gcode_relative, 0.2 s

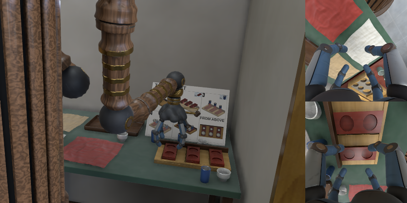R 598 -270 76, 1 -1 -100, -81 59 -1, 104, tips 0 -61 179, 62 0 178, -1 62 178, -62 0 179. L 448 301 199, 0 -1 -100, -98 -18 0, 79, tips 0 50 179, 49 0 179, 0 -49 179, -49 0 179. Base. Camera -587 -576 617, 91 31 -28, 34 -94 6

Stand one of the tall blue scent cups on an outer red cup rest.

T1 G91 G1 X5.9 Y7.2 Z8.9 A0.1 B-0.1 C-5.1 S103.9
T2 G91 G1 X0.0 Y0.0 Z0.0 A0.0 B0.0 C0.0 S79.4
